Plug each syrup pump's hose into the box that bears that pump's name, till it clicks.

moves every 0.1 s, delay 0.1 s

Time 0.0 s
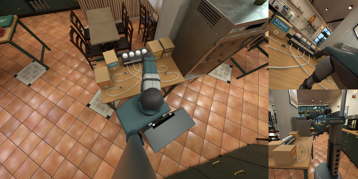C567 R517726355498588547506453588096t515488623i523605624m506606625e522630367

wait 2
Ri501500500
Ri502500500m501500500
Rm502500500
Rm502500500
hold
Ri501500500
hold
Rt500501500i500499500m500499500
R500499507498499499500t500511501i500485501m500488500
R501497517494498497500t500513501i500485501
R502494528490497496500t500514501i500488500m500488500
R503490537486497495500t500513500i500489500m500488500
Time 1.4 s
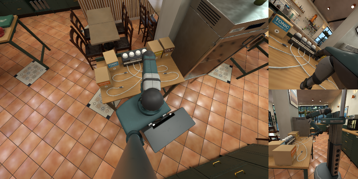C567 R518726358499590544504456590082t515497624i524593626m506597625e522624368

R503482541484495493500t500513500i500488500m500488500
R503473541484494493500t500512500i500488500m500488500
R503464535484493493500t500511500i500488500m500488500
R503457528484493493500t500510500i500495500m500488500
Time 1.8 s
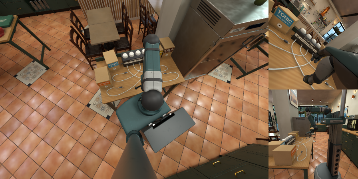C567 R519719374506597524494476597052t515513624i524579625m506582625e521592367

R502452518485493494500t500503500i500495500m500495500
R502450510486493495500t500503500m500496500
R501450503486493495500t500505499i500496499m500497499
R501450497487493496500t502522494i499489497m500488496
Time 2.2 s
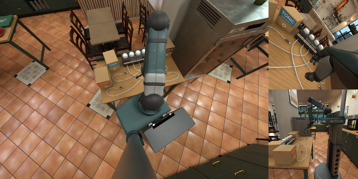C567 R520699382514599504482499598036t515521625i524571626m506572625e521558351

R501451491488493496500t501508498i500496499m500496498
R501452487488494497500t499495501i500504501m500503501
R501453482488494497500
R501455479489494497500
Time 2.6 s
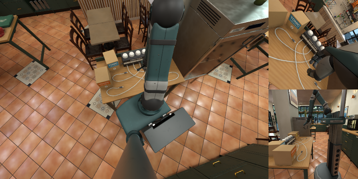C567 R521677378521597488473518595020t516531622i523566624m506567624e520538328

R500458477490494498500t500497501
R500462477490495498500
R501468479492496499500
R501474482493496499500
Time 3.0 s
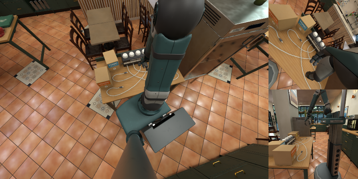C567 R521658368526593476465532588032t515523624i523570625m506570625e520528305

R501481486494497499500
R500487491496498500500
R500493496
R500497499499500500500
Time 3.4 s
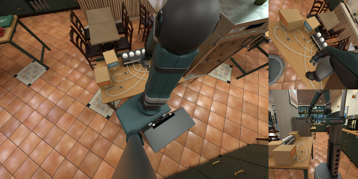C567 R521649361529591470462539584032t515523625i523570625m506570625e520526294

hold
hold
hold
R500502500
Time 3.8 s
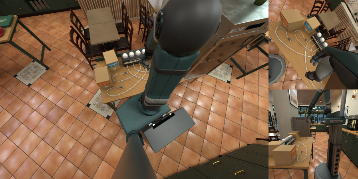C567 R521648361529591470462540583032t515523625i523570625m506570625e520526293

R500506500e500505500
R500510500e500511499
R500515500e500516498
R500519500e500519500
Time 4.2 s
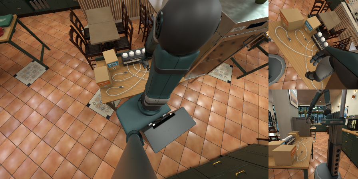C567 R521649361529591470462540583032t515523625i523570625m506570625e520525293

R500524500e500521503
R501526500e500521505
R501523500e500521502
R500520500e500520499
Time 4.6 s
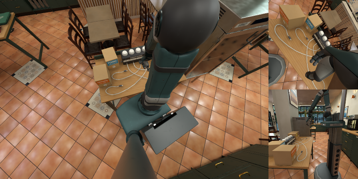C567 R522650361529591470462540583032t515523625i523570625m506570625e520525294

R500520500e500521499
R500521500e500521499
R500521500e500521500
R500521500e500520501
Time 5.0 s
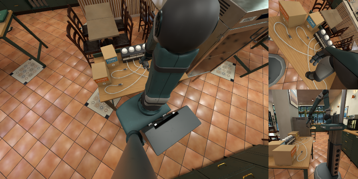C567 R521650361529591470462540583032t515523625i523570625m506570625e520525294

R500520500e500520500
R500520500e500521500
R500519500e500520499
R500520500e500520500
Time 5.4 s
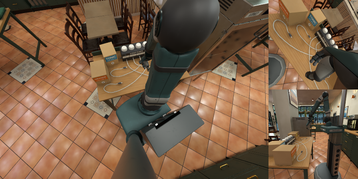C567 R521650361529591470462540583032t515523625i523570625m506570625e520525295

R500521500e500520500
R500521500e500521500
R500519500e500521498
R500519500e500521498
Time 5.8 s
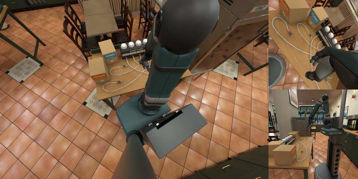C567 R521650361529591470462540583032t515523625i523570625m506570625e520525295

R500521500e500521500
R500522500e500521501
R500521500e500521500
R500518500e500520497
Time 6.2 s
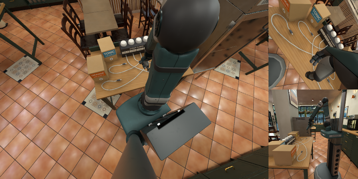C567 R521650361529591470462540583032t515523625i523570625m506570625e520525294

R500514500e500520494
R500509500e500513495
hold
hold
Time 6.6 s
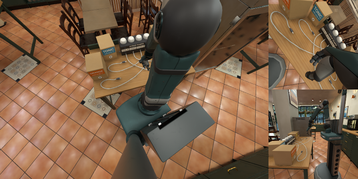C567 R521648361529591470462540583032t515523625i523570625m506570625e520526293

hold
hold
hold
B499500502
B497500508
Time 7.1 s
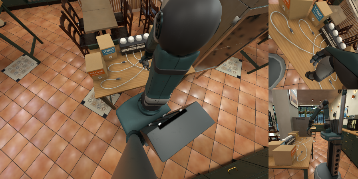C567 R521648361529591470462540583032t515523625i523570625m506570625e520526293

B493500518
B488500529
R500500499 B484499538
B480499547
